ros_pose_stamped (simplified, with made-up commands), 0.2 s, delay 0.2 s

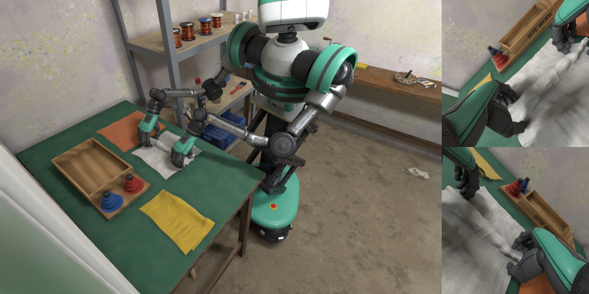R 542 -311 794, 1 -1 -100, 94 35 0, 33, tips 15 26 123, 21 71 124, 4 76 124, -13 75 122, -27 77 109. L 508 -116 795, 1 0 -100, -100 1 -1, 47, tips 14 -14 125, 21 -76 125, 4 -76 125, -12 -76 121, -27 -78 109. Base. Camera 824 493 1488, -48 -55 -68, -74 67 -1
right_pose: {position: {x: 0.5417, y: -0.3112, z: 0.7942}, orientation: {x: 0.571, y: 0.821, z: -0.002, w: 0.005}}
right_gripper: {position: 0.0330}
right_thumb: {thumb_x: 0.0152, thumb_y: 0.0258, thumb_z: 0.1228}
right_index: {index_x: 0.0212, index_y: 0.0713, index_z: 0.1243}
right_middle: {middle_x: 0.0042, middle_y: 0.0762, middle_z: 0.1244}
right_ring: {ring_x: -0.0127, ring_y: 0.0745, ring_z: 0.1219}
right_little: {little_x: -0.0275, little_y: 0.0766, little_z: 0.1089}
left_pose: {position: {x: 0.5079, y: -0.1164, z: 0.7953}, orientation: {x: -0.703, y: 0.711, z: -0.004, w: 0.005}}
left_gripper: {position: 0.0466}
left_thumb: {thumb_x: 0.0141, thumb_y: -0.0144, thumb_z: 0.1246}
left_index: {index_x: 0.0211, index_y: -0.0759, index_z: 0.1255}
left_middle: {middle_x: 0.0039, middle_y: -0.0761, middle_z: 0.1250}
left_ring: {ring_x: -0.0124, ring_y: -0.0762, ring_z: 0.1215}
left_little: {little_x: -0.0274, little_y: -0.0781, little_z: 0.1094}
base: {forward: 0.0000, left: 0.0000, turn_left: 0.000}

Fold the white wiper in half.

right_pose: {position: {x: 0.5427, y: -0.3108, z: 0.7915}, orientation: {x: 0.571, y: 0.821, z: 0.000, w: 0.006}}
right_gripper: {position: 0.0407}
right_thumb: {thumb_x: 0.0148, thumb_y: 0.0183, thumb_z: 0.1246}
right_index: {index_x: 0.0212, index_y: 0.0762, index_z: 0.1255}
right_middle: {middle_x: 0.0041, middle_y: 0.0754, middle_z: 0.1254}
right_ring: {ring_x: -0.0127, ring_y: 0.0758, ring_z: 0.1219}
right_little: {little_x: -0.0275, little_y: 0.0777, little_z: 0.1090}
left_pose: {position: {x: 0.5097, y: -0.1159, z: 0.7927}, orientation: {x: -0.704, y: 0.710, z: -0.005, w: 0.007}}
left_gripper: {position: 0.0189}
left_thumb: {thumb_x: 0.0160, thumb_y: -0.0343, thumb_z: 0.1218}
left_index: {index_x: 0.0211, index_y: -0.0659, index_z: 0.1233}
left_middle: {middle_x: 0.0039, middle_y: -0.0713, middle_z: 0.1240}
left_ring: {ring_x: -0.0124, ring_y: -0.0687, ring_z: 0.1217}
left_little: {little_x: -0.0274, little_y: -0.0706, little_z: 0.1094}
base: {forward: 0.0000, left: 0.0001, turn_left: 0.000}
